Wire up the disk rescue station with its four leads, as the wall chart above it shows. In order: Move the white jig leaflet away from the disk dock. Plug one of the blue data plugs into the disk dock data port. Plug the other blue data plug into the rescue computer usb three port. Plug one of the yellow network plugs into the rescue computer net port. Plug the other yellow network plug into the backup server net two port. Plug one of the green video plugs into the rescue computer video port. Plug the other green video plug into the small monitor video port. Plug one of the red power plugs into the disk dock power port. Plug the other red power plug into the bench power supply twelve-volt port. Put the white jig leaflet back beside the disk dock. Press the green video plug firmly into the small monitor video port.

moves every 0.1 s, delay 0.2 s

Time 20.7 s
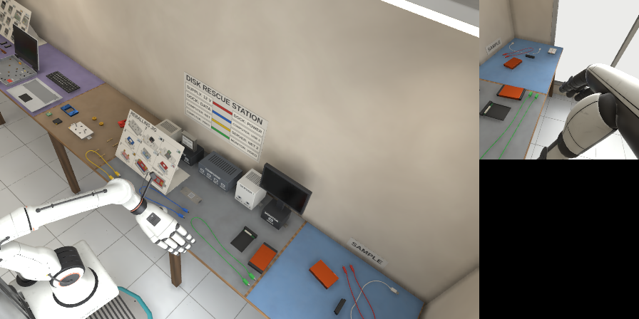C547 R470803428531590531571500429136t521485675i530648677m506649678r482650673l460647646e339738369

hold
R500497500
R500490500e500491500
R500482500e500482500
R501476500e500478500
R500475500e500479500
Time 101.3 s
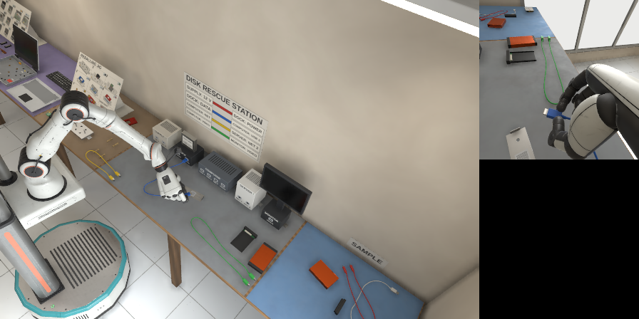C547 R470866517542589518533503406001t524551654i527583657m509564589r485561579l469559572e361733517

R511506523501483497500
R511509522501483497500
R511511521501484497500
R510511519502485498500
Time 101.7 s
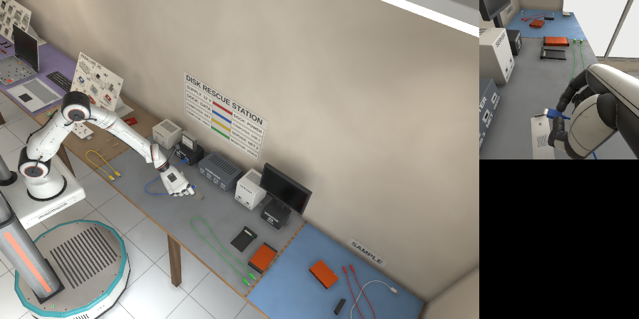C547 R475869529538588529557502418001t524551654i527583657m509564589r485561579l469559572e364735518

R509510518502485498500
R509509516501486497500t506526486i504475484
R509510516501489498500
R510510517502492498500
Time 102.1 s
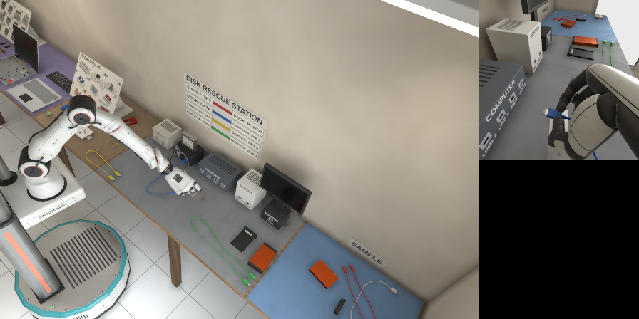C547 R479874538532587538574501433001t524551654i526583656m509564589r485561579l469559572e368739517

R512510517501495498500
R515511519501498499500
R515511520
R512508515
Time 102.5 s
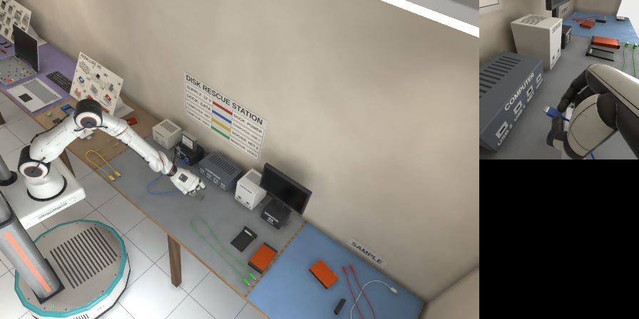C547 R484879546530586541580501440002t526551655i525583656m509564589r485561579l469559572e374745520

R508505509
R504502505t503525485i505476485
Rt503523487i505478487
R499498499t502519490i504482490m500500498r500501498l500501499
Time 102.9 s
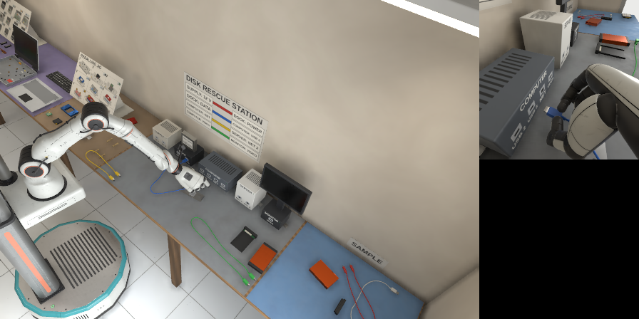C547 R488883551530586542580501440002t526551654i525583656m509564589r485561579l469559572e377749523

Rt501515492i503486492m500501497l500501498
R500498500499499500500t501511494i502489494m500500499l500501499
R502498503496498503500l501500501
R503497506494498505500
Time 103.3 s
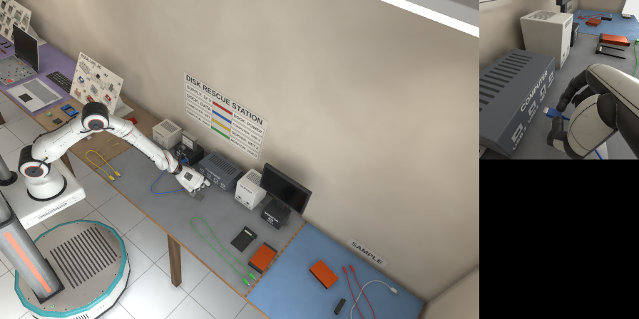C547 R488882551530586541580501440002t526551654i526583656m509565587r486562578l468560570e377749523

R504497507494498505500t502513494i502487493m500500501r500500501l501499501
R504497506494497505500
R503498506494497505500t502516492i503485491
R502498505496498503500t502519491i504482490m500499501
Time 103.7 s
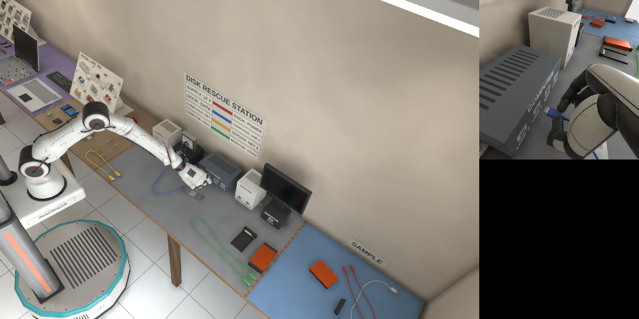C547 R490882553522591534582502443002t526551654i525583656m509565588r486561579l468560572e377750524

R501499504t501515493i503486492m500499500
R502498503t501511495i501489494
R502498503i500488494
R502499503
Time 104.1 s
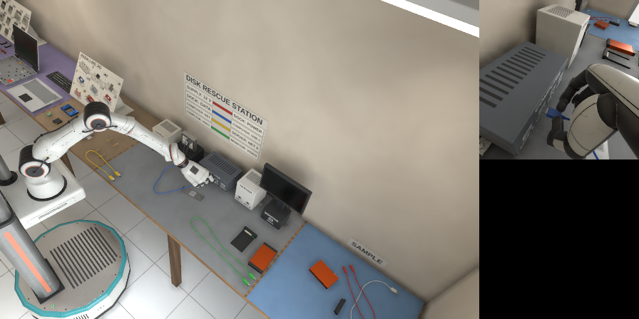C547 R491882555519593532583502444001t526551654i526583656m509564588r486561579l468560572e377751526

R502499503m500500501
hold
Rt502514493i503486492
Rt502517491i503483490
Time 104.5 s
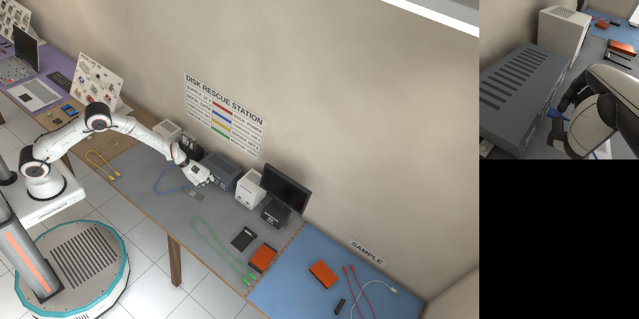C547 R492882556519593531583502444001t525551654i525583656m509564589r486561579l468560572e378752526

Rt503520490i504481489
R500499501500501500500t503524487i505477486
R501498502501506501500t504526485i506475484
R501498504502510502500i505475484
R501499505499510500500
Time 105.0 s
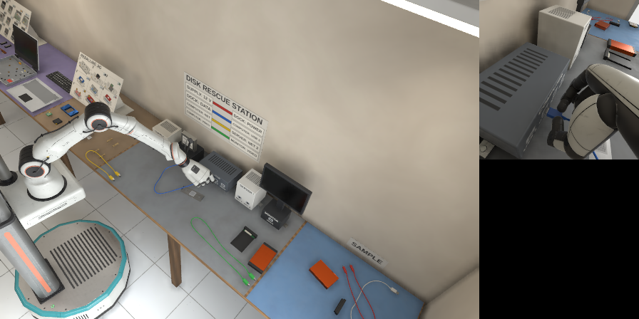C547 R492882556519593531582502443001t525551654i525583656m509564589r486561579l468560572e378753527

R501499506496508497500
R502498506499507498500
R503497506502506501500
R504497506502504501500
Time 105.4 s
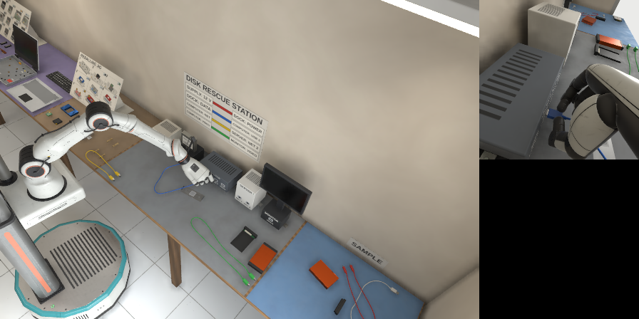C547 R492882556524593526573501432001t523551654i526584657m509564589r486561579l468560572e378754531

R504497507500503499500
hold
hold
R501498504500500500500
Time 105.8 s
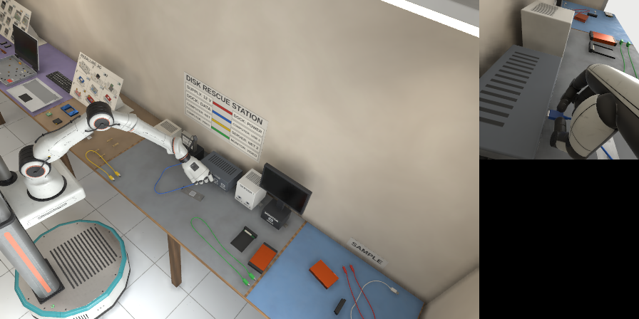C547 R493882558525593526569502427000t521552653i526584657m509564589r486561579l468560572e378756532

R501498503
hold
R501498503500499500500
R501498501500494500500t509525486
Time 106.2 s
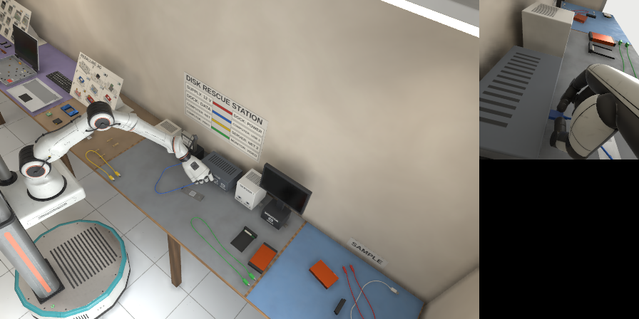C547 R493882558525593526568502427001t521552653i526584657m509564589r486561579l468560572e378756532

R500498499500490500500
R500498498500492500500
R499498498
hold
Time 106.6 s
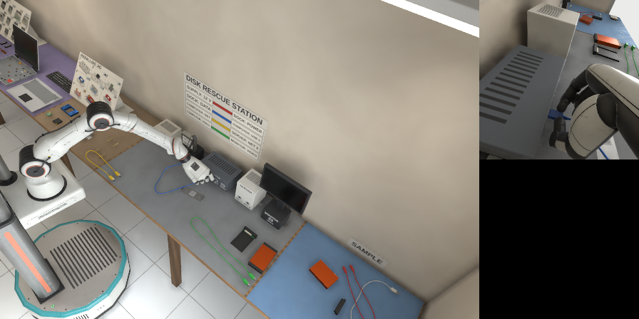C547 R493882558522593528575502434001t522551654i526583657m509564589r486561579l468560572e378754530

hold
Rt507523487i504477485
Rt507526485i505475483
hold
R499498499
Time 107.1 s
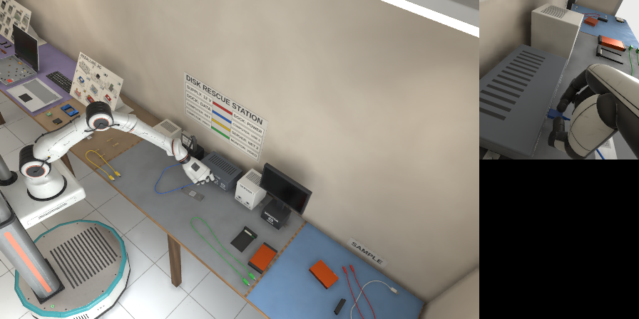C547 R493882557522593528576502435001t524551654i527583657m509564589r486561579l468560572e378754530

R499499498i505475484
hold
R499499498
hold
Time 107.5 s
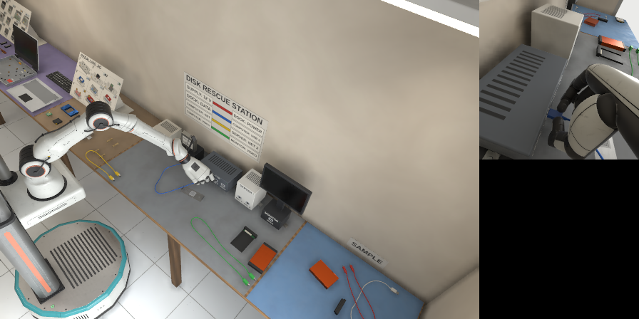C547 R493881557522593528576502435001t524551654i526583656m509564589r486561579l468560572e378754529

hold
R500498499t503514494i502487493
R500498500t499500500i500499500
R500499500t500499500i500501500
Rt500498500i500502500
R499499500t501498500i500503500
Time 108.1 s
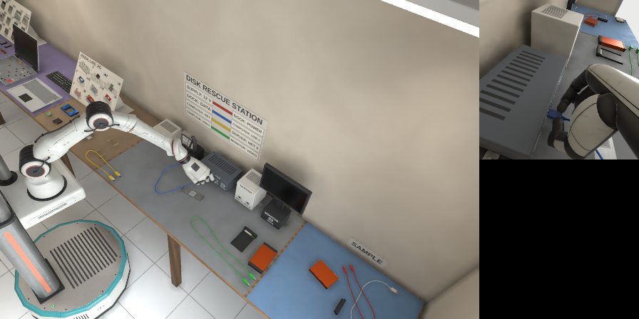C547 R493881557522593528576502435002t524550655i526583657m509564589r486561579l468560572e378754529

R499498500t501497500i500503500
R499497500t500492500i499508500m500499506r500498505l501498505
R499495499t499489501i498510500m500499508l500498504
R498492498501502499500t500492500m500500508r500497509l501497508
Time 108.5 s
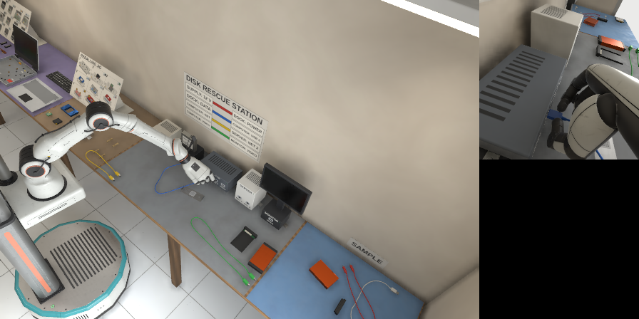C547 R493881557522593528576502435007t525547655i526587657m509564589r486561579l469559572e378754529

R496489497503506498500t500496500m499500508r500499506l501499505
R492482494504510497500m499499507r500500505l501500504
R489477491505513497500m500499506r500500503l501500502
R484475486507515496500m500500503r500500503l500500502
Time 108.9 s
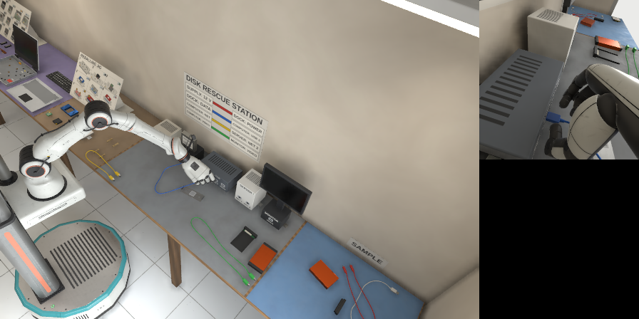C547 R492877557526592530572503430021t524537655i524596657m509562601r486558589l469556580e375750529

R479480482507516496500r500500503l500500502
R476483479507517496500r500499502l500500502
R475484479507517496500
R475485479507517496500r500499501l501499501
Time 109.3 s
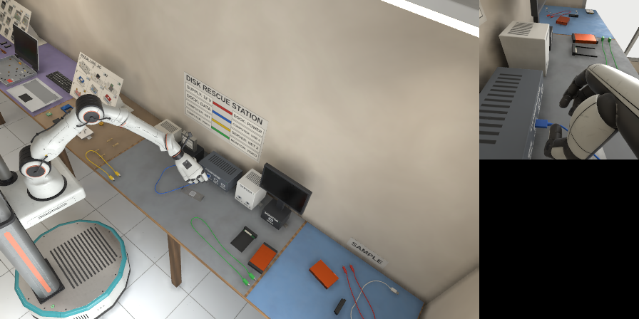C547 R486867550539587532554507416021t524537655i524597657m509562605r486558593l469556583e367741527

R475486479506517496500l501499501
R475487479506517496500
R475488479507517496500
R474488478507517496500
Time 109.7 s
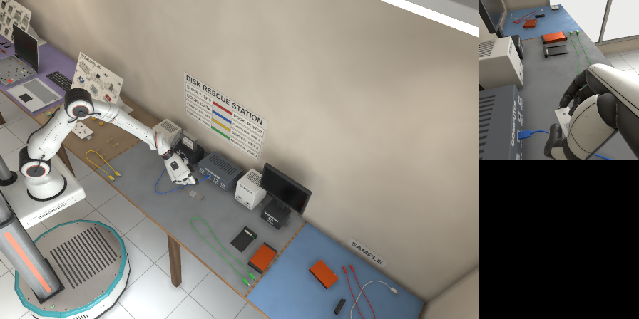C547 R476860541553580529532513406021t524537655i524597657m509562605r486557594l470555584e360733524

R474489478507517497500
R474490479507517497500
R475490478507517496500
R476490479506516496500
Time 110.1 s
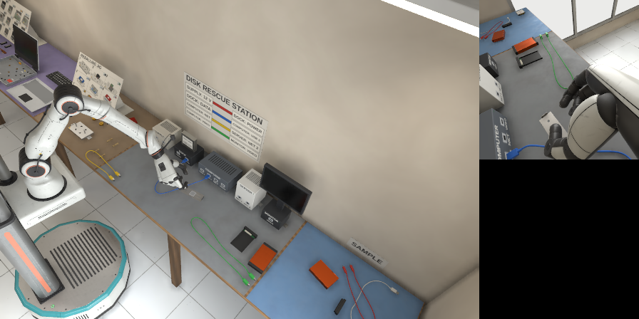C547 R466855531564573522508523403021t524537655i524597657m509562605r486557594l470555585e352727522

R478492481506514497500
R483494486504511498500
R489496490503508498500
R495498496
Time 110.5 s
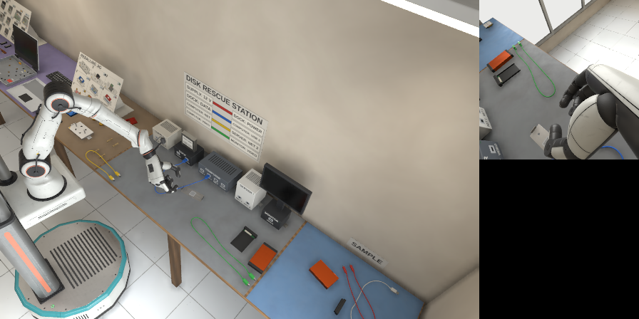C547 R457851522573567514488532406021t524537655i524597657m509562605r486557594l470555585e346724519

hold
hold
hold
B500502500
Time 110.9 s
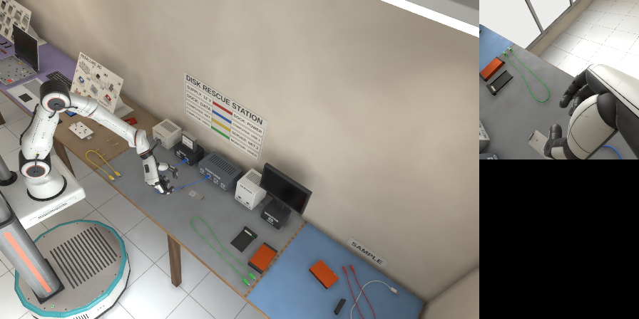C547 R455850520574566512484534407021t524537655i524597657m509562605r486557594l470555585e345723518

B499509500
B498518500
B497527500
B496536501
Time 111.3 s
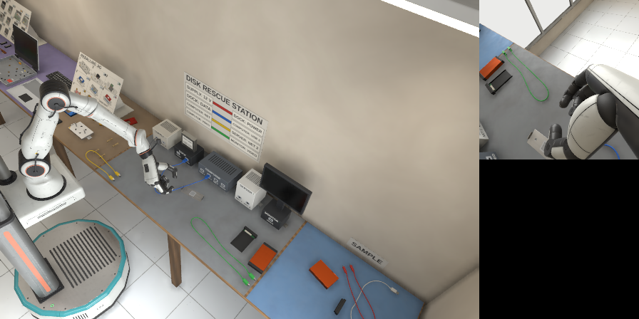C547 R453850523574566512484534407021t524537655i524597657m509562605r486557594l470555585e343723521

B495544501
R498499500 B494552500
B494557500
B494562501
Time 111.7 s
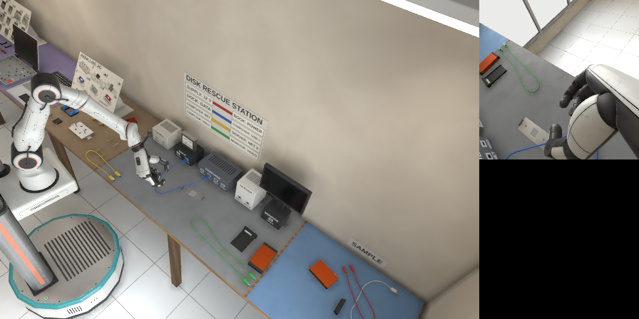C547 R438850535574566512485534407021t524537655i524597657m509562605r486557594l470555585e328723533

B493565501
B492568501
B492568501
B493568501
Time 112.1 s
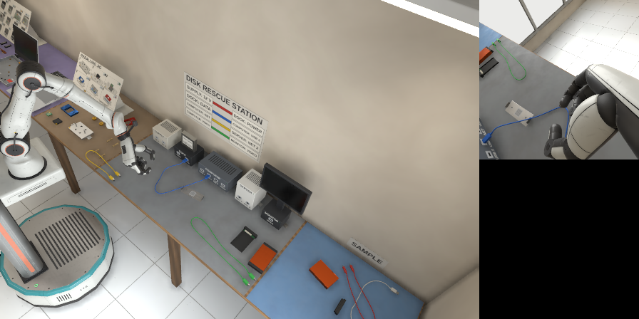C547 R416850554574566512485534407021t524537655i524597657m509562605r486557594l470555585e307723552

B493566501
B493562501
B494557500
B494553500
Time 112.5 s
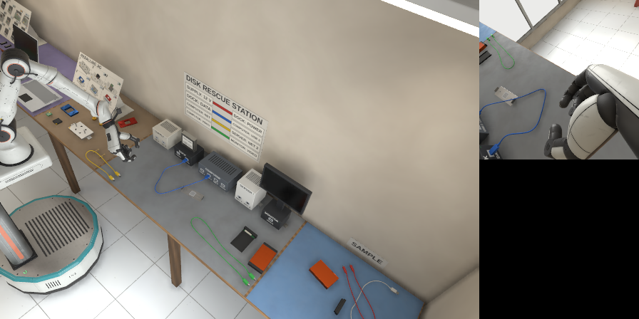C547 R394850573574566512485534407021t524537655i524597657m509562605r486557594l470555585e285723571

B495544501
B496536501
B497527500
B498519500
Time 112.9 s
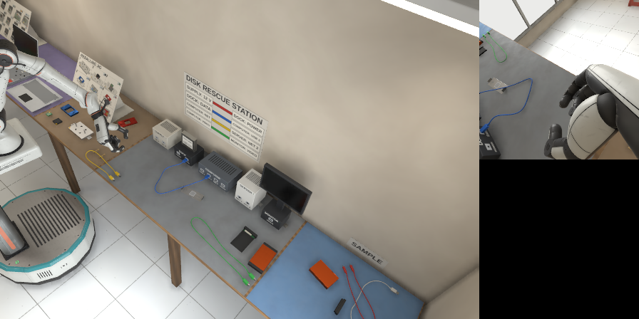C547 R378850587574566512485534407021t524537655i524597657m509562605r486557594l470555585e269723584

B499510500
hold
hold
hold
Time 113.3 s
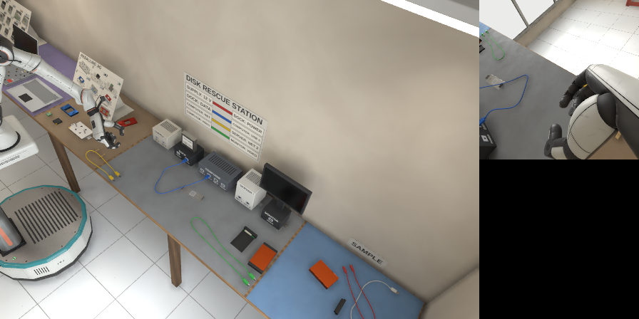C547 R374850590574566512485534407021t524537655i524597657m509562605r486557594l470555585e265723587

hold
R499500499
R497502497499501501500
R494505494498502503500
R489511489497504506500
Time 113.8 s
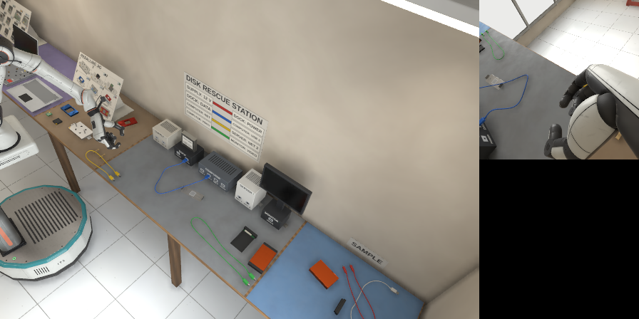C547 R374850590574566512485534407021t524537655i524597657m509562605r486557594l470555585e265723587

R485516484495506509500
R482520481493507511500
R481522480493508512500
R481523479493508513500
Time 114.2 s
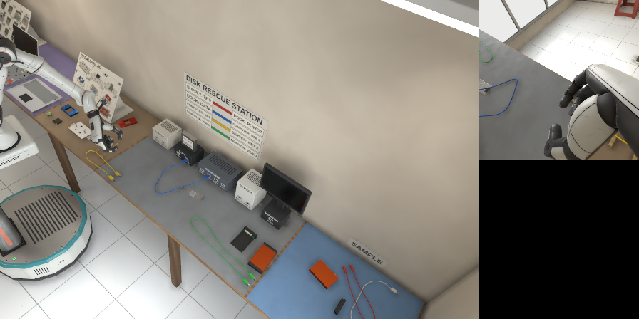C547 R369856584567574503475526406021t524537655i524597657m509562605r486557594l470555585e269726589

R481523478493508512500
R482522479493508511500
R485518482494507510500
R488514487496505508500
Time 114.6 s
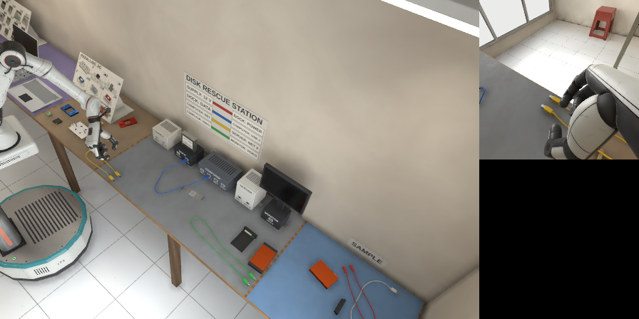C547 R361866575553584489463512408021t524537655i524597657m509562605r486557594l470555585e276730590

R492508492497503505500
R496503496
R499500499
hold
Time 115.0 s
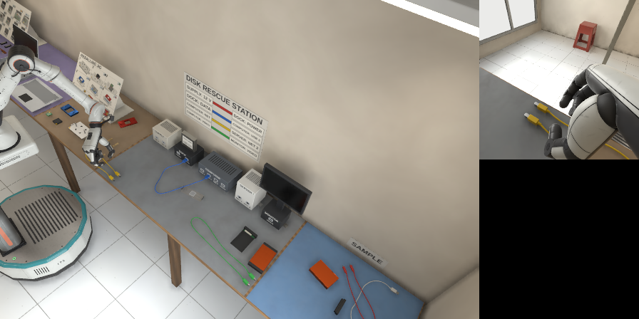C547 R355873568542588479455500411021t524537655i524597657m509562605r486557594l470555585e282735592

hold
R504504497500501500500
R510509495500502500500
R517516491500503500500
R523520489500503499500
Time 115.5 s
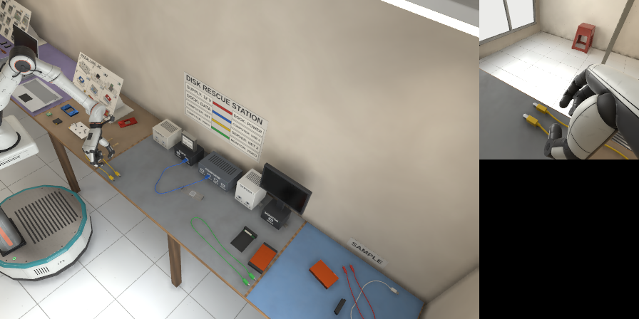C547 R356873568542588478454500411021t524537655i524597657m509562605r486557594l470555585e283736592

R525523488500504499500
R523521489500503500500
R514517493
R505512498501500499500
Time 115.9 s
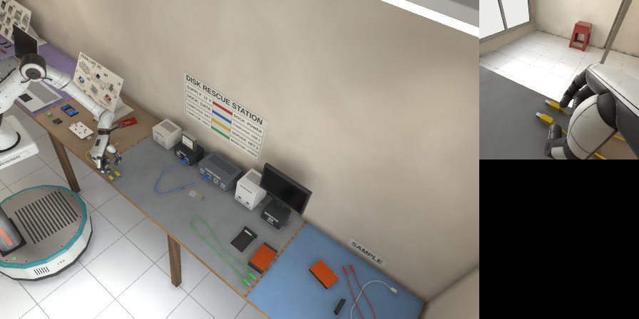C547 R365882563540588476450499414021t524537655i524597657m509562605r486557594l470555585e293745591

R503506504
R506503510
R510502516
R514501522
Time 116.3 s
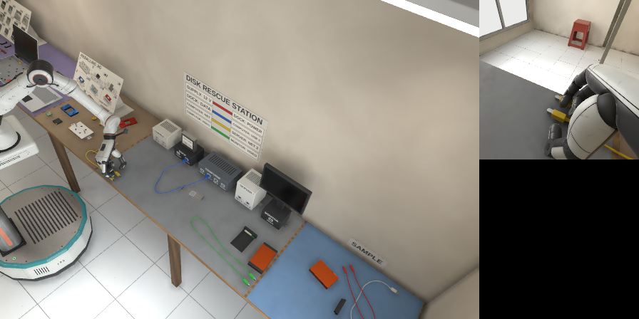C547 R370887563540588475448499414021t524537655i524596656m509562605r486557594l470555585e298752592

R514501526
R513499527
R510499527
R507498528
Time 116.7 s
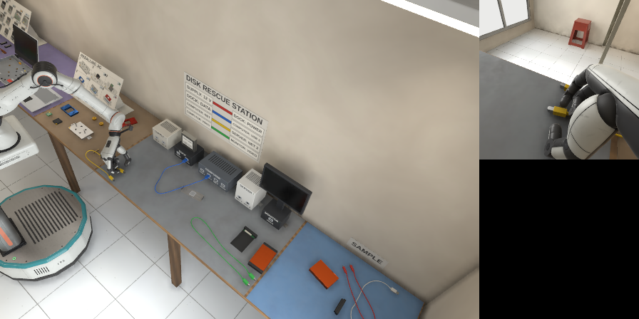C547 R376888573540588475448499414021t524537655i524597657m509562605r486557594l470555585e300757597

R504497518
R501495506
R499495497
R498494495500500500500
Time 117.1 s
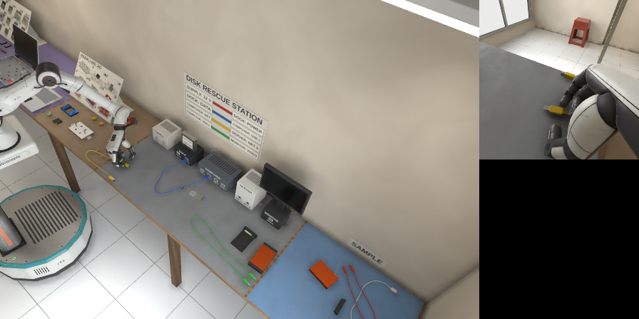C547 R379887582540588475448500415021t524537655i524597657m509562605r486557594l470555585e300759601

hold
R499498499
hold
hold
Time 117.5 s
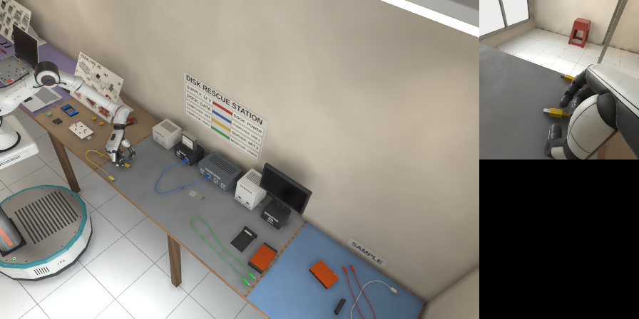C547 R379886581540588475448500414021t524537655i524597657m509562605r486557594l470555585e299758600

R499499499498498501500t500506500i501494500
R499499499495497502500t500511500i501488500
R499499499494496503500t500504500i501495500
R499499499493495504500t501505497i501494496m500500498r500500498l500500499
R498499498490494504500t500496499i500497499m500500501r499500500l501500500
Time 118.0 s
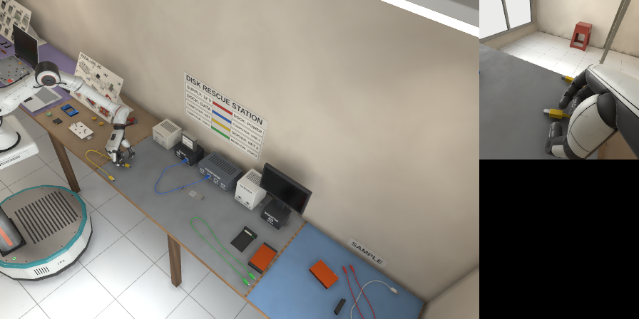C547 R379886581539588473451494413009t524544655i525589657m509562605r486557594l470555585e300760602

R498499498489493505500t500500501i500496501m500500501r500500501l500500501
R498500498489494505500t500502501r500500501l500500501
R498501497491495504500t500505500
R498504498494496502500t500507498i501493497m500500499r500500499l501500499
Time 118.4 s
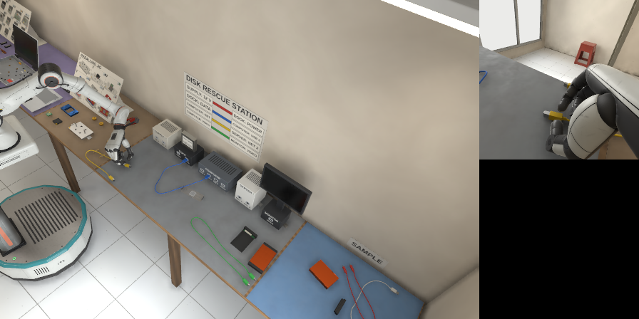C547 R378885579535586464461478411008t524544655i525586657m509562605r486557594l470555585e301764605

R498506498t502515494i503485492m500500496r500500496l501501496
R499504499t500499500i500499500m500500501r500500499l501500500
Rt500496502i499507503r500500501l500500501
Rt499494503l500500502
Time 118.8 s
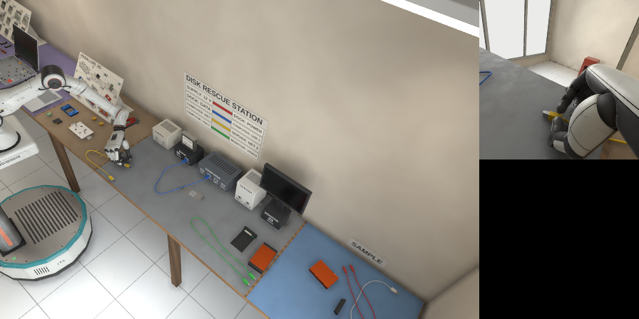C547 R378887578534584459465471411000t525556651i527575652m509561602r486557592l470556582e301767606

Ri499506503
R499500500i499504502
R503499508
R506499516501500500500i499503502
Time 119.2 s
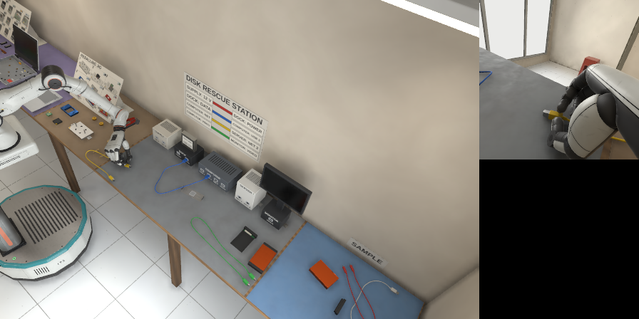C547 R378887579535584459465471411002t525549654i526583656m509562606r486557594l470556584e301767606

R505502515505500498500i499501501
R503506508508500497500
R500504500i500498500
R497502494501500500500
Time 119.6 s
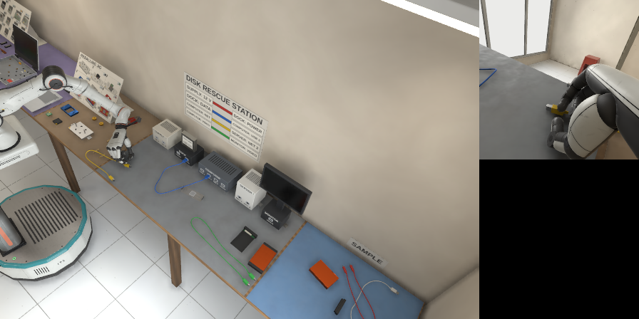C547 R380888584536585462465475410004t524549654i525586657m509562606r486557594l470556584e301767608

R495500491498500501500i500499500
R495499490496500501500
R496497490496500501500
R496497490496500502500
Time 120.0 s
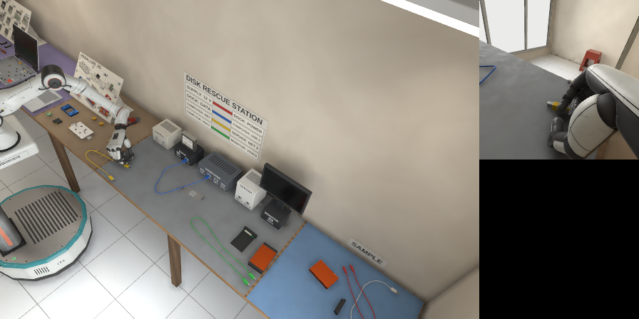C547 R379888582536586463465475410002t525549654i525584657m509561606r486557594l470556584e301767607

R495497489
R495498490
R496498491500503499500
R496499492500505500500
